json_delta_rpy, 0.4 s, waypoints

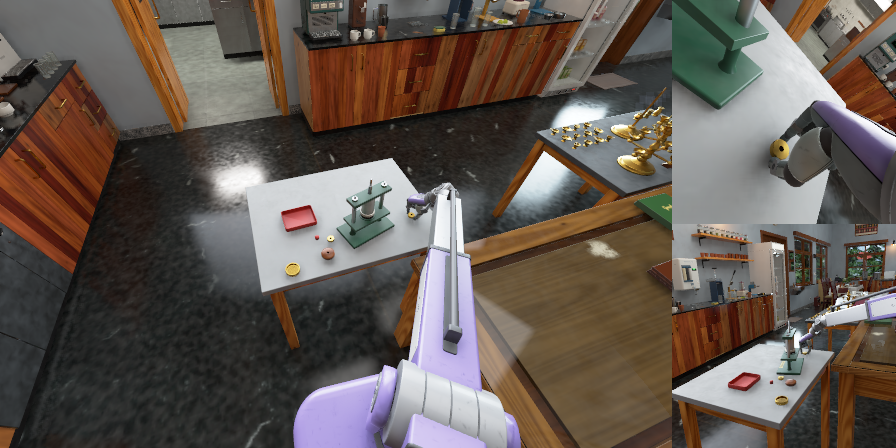R 784 -354 15, 0 0 -100, 93 38 0, 9, tips 16 26 122, 15 67 123, 7 33 70, -8 29 65, -18 31 57. Base. Head -12 49. Camera 33 153 920, 64 -14 -76, -21 -98 0

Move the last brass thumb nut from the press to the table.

{"arm": {"position": {"x": 0.1, "y": 0.1, "z": 0.6}, "grip": 0.18, "thumb": {"thumb_x": 0.2, "thumb_y": -6.7, "thumb_z": 0.0}, "index": {"index_x": 0.0, "index_y": 7.3, "index_z": 0.0}, "middle": {"middle_x": 0.0, "middle_y": 0.0, "middle_z": 4.0}, "ring": {"ring_x": 0.0, "ring_y": 0.0, "ring_z": 2.3}, "little": {"little_x": 0.0, "little_y": 0.0, "little_z": 1.3}}, "base": {"forward": 0.1, "left": -0.1, "turn_left": 0.0}}
